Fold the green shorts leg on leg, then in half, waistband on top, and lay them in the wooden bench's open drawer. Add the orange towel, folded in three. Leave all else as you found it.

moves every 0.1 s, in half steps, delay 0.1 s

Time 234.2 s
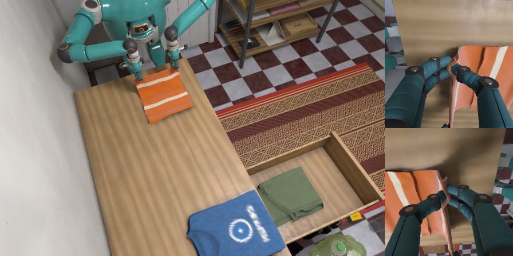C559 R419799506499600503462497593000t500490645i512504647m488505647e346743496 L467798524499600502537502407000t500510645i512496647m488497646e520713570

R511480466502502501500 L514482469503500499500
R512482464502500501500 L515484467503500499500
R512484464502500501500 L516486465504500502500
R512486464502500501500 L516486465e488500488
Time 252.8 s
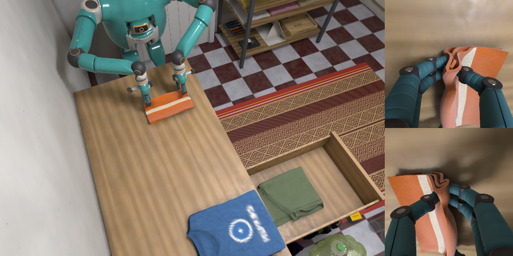C559 R431815477505599488463513592008t500480644i512506647m488505648e355750495 L478815493505599487537486408004t500512644i512492645m488491645e512725558

R503484495 L502484496
R503484495 L503486495
R503486493 L503486495
R503486493 L503486495
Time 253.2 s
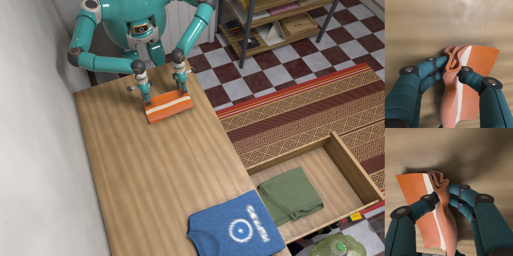C559 R432811476505599488463513592008t500480644i512506647m488505648e356749495 L478811492505599487537486408004t500512644i512492645m488491645e512724558

R502490496 L502488496
R501492498 L502492496
R501496498 L501496498
hold
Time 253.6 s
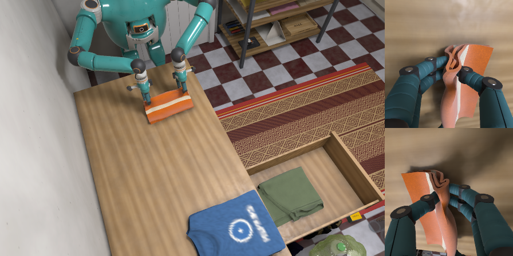C559 R432809475505599488463513592008t500480644i512506647m488505648e356748495 L479808491505599487537486408004t500512644i512492645m488491645e512723558

hold
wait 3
L499500502
hold
hold
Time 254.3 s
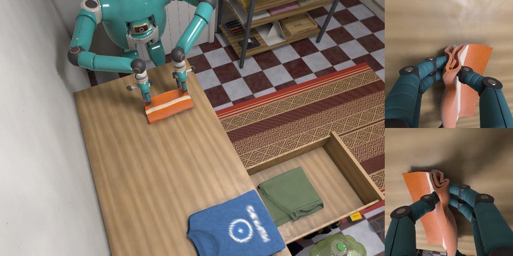C559 R433809475505599488463513592008t500480644i512506647m488505648e357748495 L479808491505599487537486408004t500512644i512492645m488491645e512723558

hold
R503494495 L502494496
R505486489 L504486491
R507478485498500499500 L507478485
R507472481 L508474484498500499500
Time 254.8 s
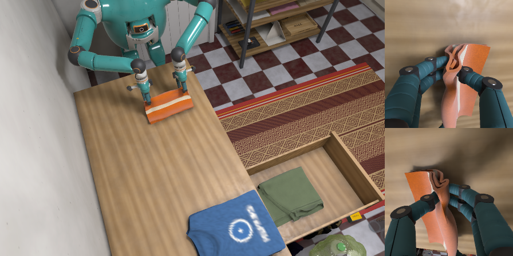C559 R433807474504599488463513592008t500480644i512506647m488505648e357747495 L479807490505599487537486408004t500512644i512492645m488491645e512723558

R507470479498500499500 L506470483e493484501
R509470480496500498500 L506468483498500499500
R508468484 L507468485496500498500
R504466486498500499500 L506466487m500516493
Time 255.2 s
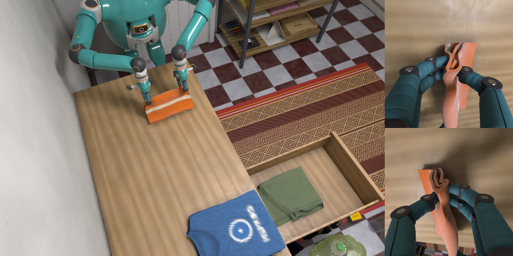C559 R435801469505599486463515592008t500480644i512506647m488505648e359744495 L481800487506599486537485408004t500512644i512492645m488491645e510720558

R503462493496500498500 L503464493498500499500
R502462496 L501464498496500498500
R501462498498500499500 L500462500
R500462500496500498500 L499464502498500499500
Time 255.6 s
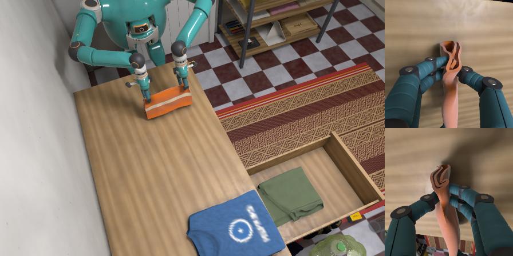C559 R436793467506599484463517592008t500480645i512506647m488505648e360740496 L481792485507598484537482409004t500512644i512492645m488491645e510717560

R499462502 L498464504498500499500
R499462502498500499500 L498462504496502498500
R499462502496500498500 L498464504
R498462504 L497464505498500499500
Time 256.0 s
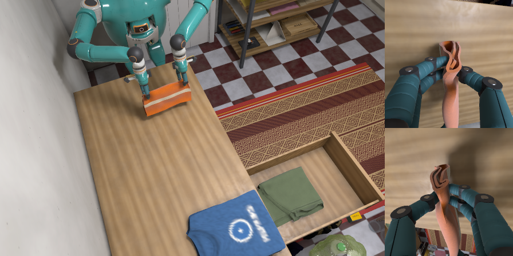C559 R436785467507598482463519591008t500480645i512506647m488505647e360736496 L481784486507598482537480409004t500512644i512492645m488491645e510713562

R497462507498500499500e498474504 L496464509496500498500
R495464511496500498500 L496466514
R495466515 L495466515498500499500
R494470517498500499500 L494470517498500499500
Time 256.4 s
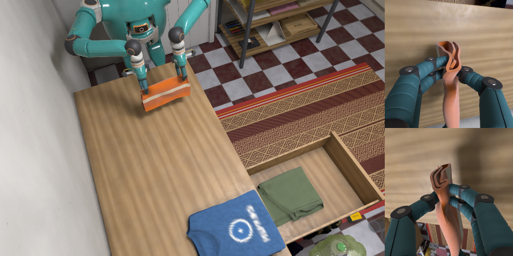C559 R435776469508598480464522591008t500480645i512506647m488504647e359731497 L480776487508598479536478410004t500512644i512492645m488491645e511709565

R493474515 L493476515498500499500
R495482511498500499500 L496482509
R497492505 L497490505
R499498502
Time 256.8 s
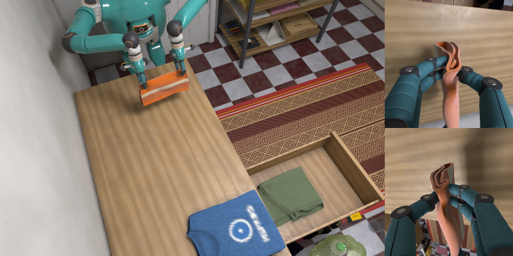C559 R434771472509597478464523590008t500480645i512505647m488504647e357729497 L479771490509597478536477410004t500512644i512492645m488491645e512706567

hold
hold
hold
L500500500498500499500
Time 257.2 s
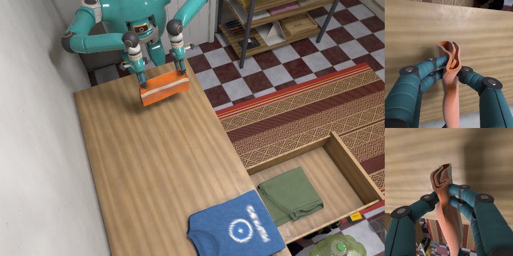C559 R434770472509597478464523590008t500480645i512505647m488504647e357728498 L479770491508597478537477410004t500512644i512492645m488491645e512705568

hold
hold
hold
hold
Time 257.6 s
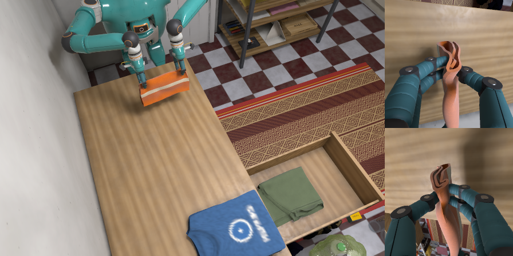C559 R434770472509597478464523590008t500480645i512505647m488504647e357728498 L479770491509597478537476410004t500512644i512492645m488491645e512705568

hold
hold
hold
hold
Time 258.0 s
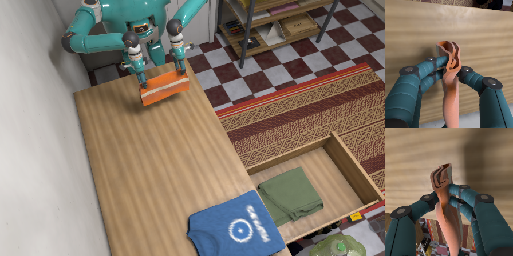C559 R434770472509597478464523590008t500480645i512505647m488504647e357728498 L479770491509597478537476410004t500512644i512492645m488491645e512705568

hold
B500502500
B500505500
B500508500
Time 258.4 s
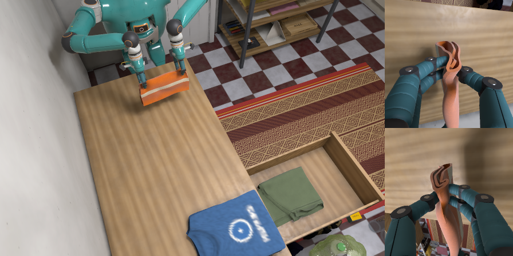C559 R434770472509597478464523590008t500480645i512505647m488504647e357728498 L479770491509597478537476410004t500512644i512492645m488491645e512705568

B500513500
B500517500
B500521499
B500524499
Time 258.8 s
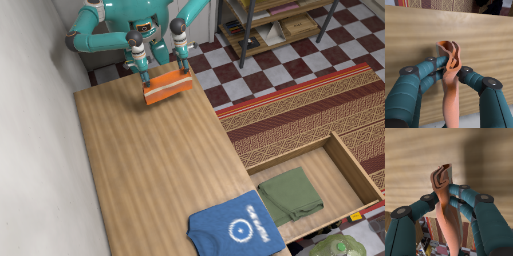C559 R439771474509597478464523590008t500480645i512505647m488504647e362728500 L484770493509597478536476410004t500512644i512492645m488491645e517705570

B500527500
B500530500
B500532499
B500534499
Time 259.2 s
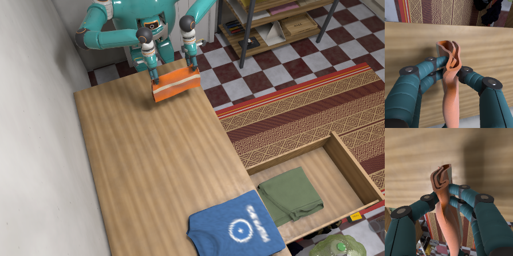C559 R450770479509597478464523590008t500480645i512505647m488504647e373728504 L495770497509597478536476410004t500512644i512492645m488491645e528705574

B500535500
B500536500
B500537499
B500537499
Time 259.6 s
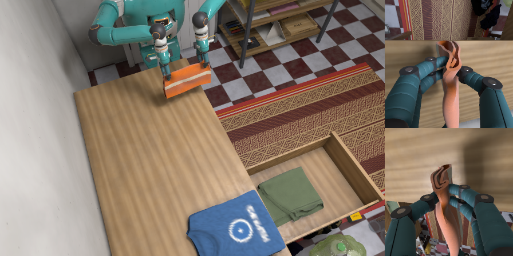C559 R464770484509597478464523590008t500480645i512505647m488504647e387728510 L509770503509597478536476410004t500512644i512492645m488491645e542705580

B501537499
B501536500
B500534500
B500532499
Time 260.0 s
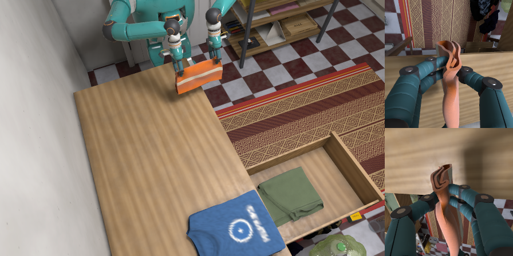C559 R479770490508597478464523590008t500480645i512505647m488504647e402728516 L524770509509597477536476410004t500512644i512492645m488491645e557705586

B500530499
B500527500
B500524500
B500520500
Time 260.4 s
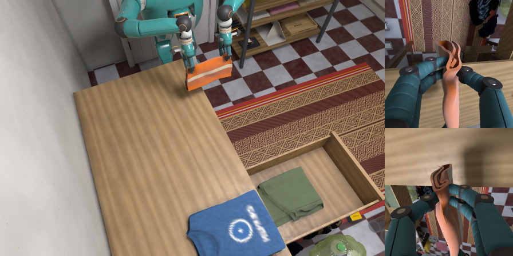C559 R491770495508597478464523590008t500480645i512505647m488504647e414728521 L537770514509597477536476410004t500512644i512492645m488491645e570705591

B500517500
B500513499
B500509499
hold
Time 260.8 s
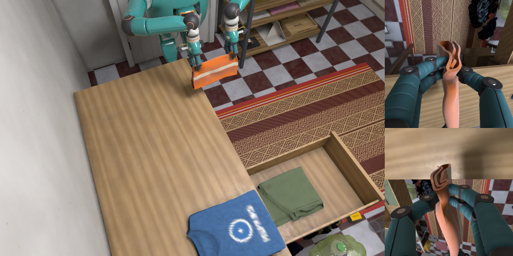C559 R498770498508597478464523591008t500480645i512505647m488504647e421728524 L544770517508597477536476410004t500512644i512492645m488491645e577705593

B501502500
B505505500
B510511500
B515516500
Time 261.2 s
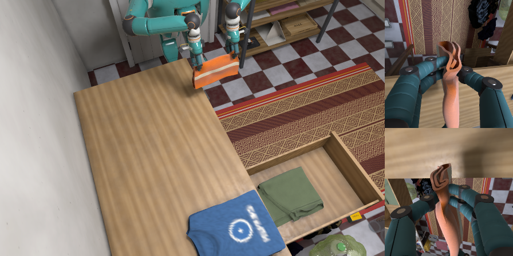C559 R499770498509597478465523591008t500480645i512505647m488504647e423728524 L545770517509597477536476410004t500512644i512492645m488491645e579705593

B519521500
B523525500
B527529500
B530532500
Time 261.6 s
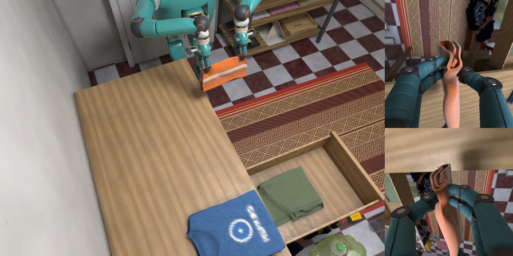C559 R511770494509597478465523591008t500480645i512505647m488504647e434729520 L556770512509597477536476410004t500512644i512492645m488491645e590705589

B532534500
B533535500
B534535500
B533535500
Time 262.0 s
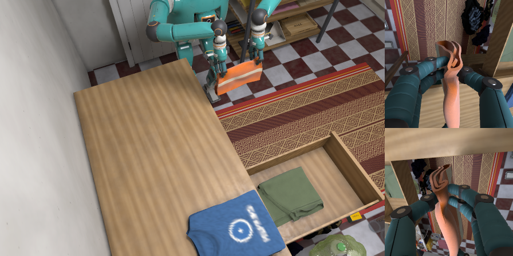C559 R530770486508597478465523591008t500480645i512505647m488504647e453728513 L576770505509597477536476410004t500512644i512492645m488491645e609705582

B532534500
L500500500 B530532500
B527529499
B524526499
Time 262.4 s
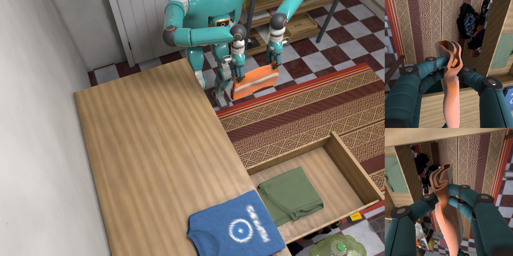C559 R550771479508597478465523591008t500480645i512505647m488504647e473728505 L595770497508597477536476410004t500512644i512492645m488491645e629705574

B520521500
B516517500
B511512500
B506506500
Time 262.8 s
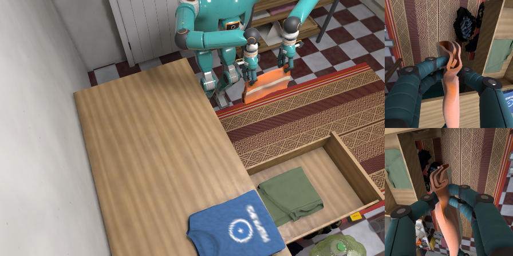C559 R562771474508597478465523591008t500480645i512505647m488504647e485728500 L608771492508597478536476410004t500512644i512492645m488491645e641705569

B503501500
B506499500
B513499500
B521498500
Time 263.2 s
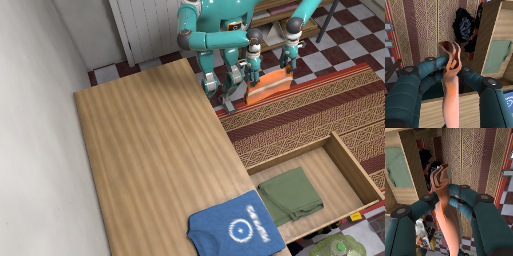C559 R564770472508597478465524591008t500480645i512505647m488504647e487728498 L609770491509597477536476410004t500512644i512492645m488491645e643705567

B528497500
B534497500
B540496500
B546495500
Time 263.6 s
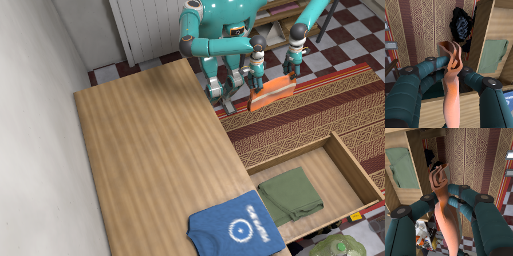C559 R567770461508597478465523591008t500480645i512505647m488504647e491729487 L613770479509597477536476410004t500512644i512492645m488491645e647705556

B552494500
B556494500
B560494500
B563493500
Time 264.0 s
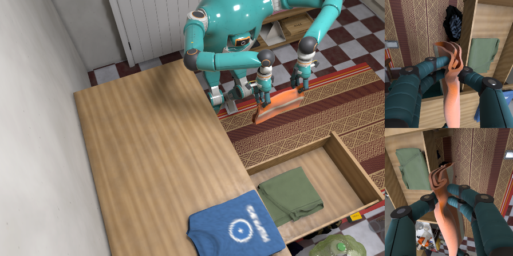C559 R573770439508597478465523591008t500480645i512505647m488504647e497728465 L619770457509597477536476410004t500512644i512492645m488491645e653705534

B566493500
B568493500
B570492500
B570492500
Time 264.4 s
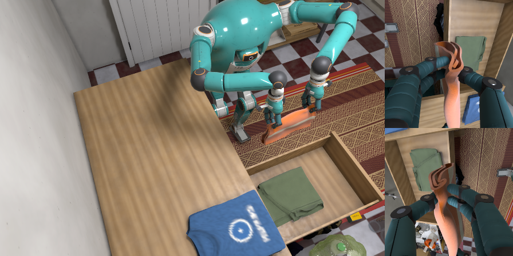C559 R581770411508597478465523591008t500480645i512505647m488504647e505728437 L627770429509597477536476410004t500512644i512492645m488491645e661705506

B570493500
B569493500
B567493500
B564493500
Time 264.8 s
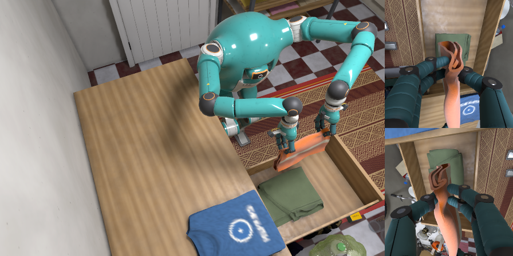C559 R590770380508597478465523591008t500480645i512505647m488504647e513728407 L636770399509597477536476410004t500512644i512492645m488491645e669705475

B561493500
B558494500
B554494500
B548495500
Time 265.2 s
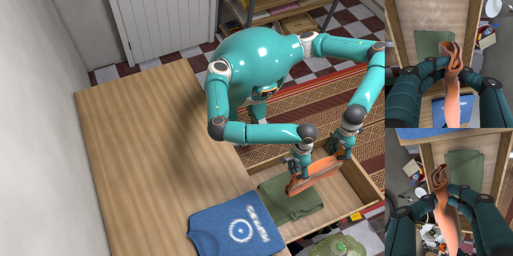C559 R597771354508597478465523591008t500480645i512505647m488504647e521728380 L643770372509597478536476410004t500512644i512492645m488491645e676705449

B542495500
B536496500
B530497500
B524498500
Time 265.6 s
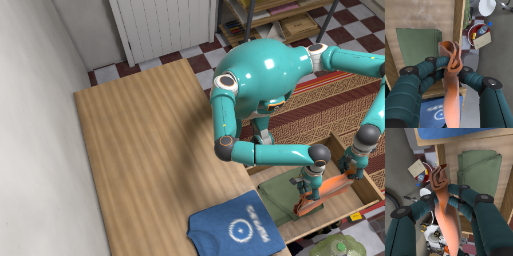C559 R603771335508597478465523591008t500480645i512505647m488504647e526728361 L648771353509597478536476410004t500512644i512492645m488491645e682705430

B517498500
B509499500
hold
hold
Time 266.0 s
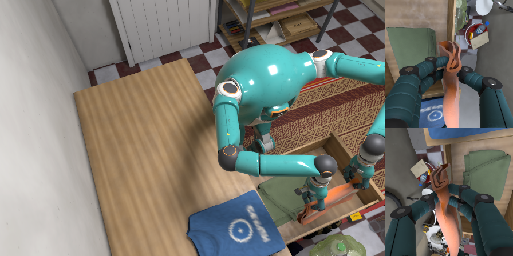C559 R605771327508597479465523591008t500480645i512505647m488504647e528728354 L651771345508597478536476410004t500512644i512492645m488491645e684705422

hold
hold
hold
hold
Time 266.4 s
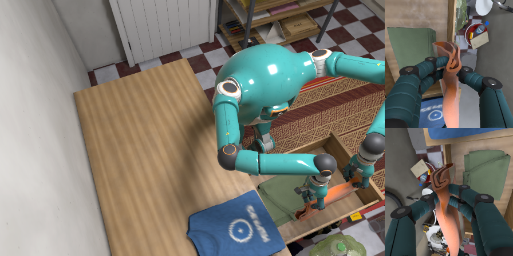C559 R605770328508597478465523591008t500480645i512505647m488504647e528728354 L650770346509597477536476410004t500512644i512492645m488491645e684705423

hold
hold
hold
hold
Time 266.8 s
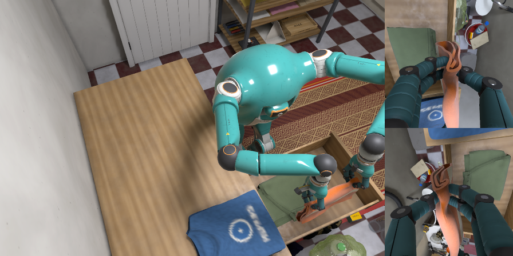C559 R605770328508597478465523591008t500480645i512505647m488504647e528728354 L650770346509597477536476410004t500512644i512492645m488491645e684705422

hold
hold
hold
hold
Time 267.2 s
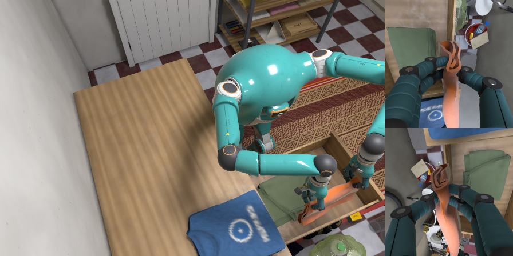C559 R605770328508597478465523591008t500480645i512505647m488504647e528728354 L650770346509597477536476410004t500512644i512492645m488491645e684705422

hold
hold
hold
hold
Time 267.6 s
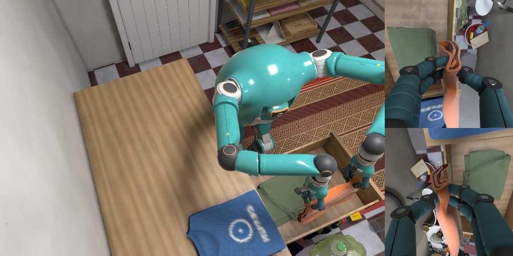C559 R605770327508597478465523591008t500480645i512505647m488504647e528728354 L650770346509597477536476410004t500512644i512492645m488491645e684705422

hold
hold
hold
R500514504 L498514504
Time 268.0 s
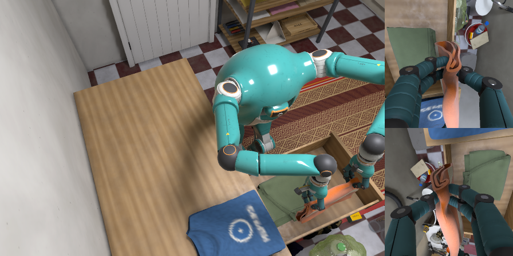C559 R605770328508597478465523591008t500480645i512505647m488504647e528728354 L650770346509597477536476410004t500512644i512492645m488491645e684705422

R500528509501500503500 L498528508502500501500
R499544511502500505500 L499544511504500502500
R501554516 L500554515504500502500
R501562518502500505500 L497560516504500502500
